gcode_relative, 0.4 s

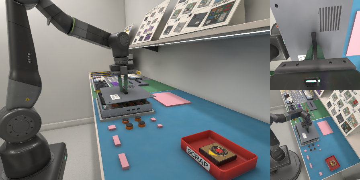R 465 115 85, 3 0 -100, 100 2 3, 14. Base. Camera 322 -582 256, 27 93 -24, 96 -29 -3

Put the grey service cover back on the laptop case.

G91 G1 X-14.2 Y-0.3 Z-6.5 A-0.1 B1.0 C0.0 S0.1
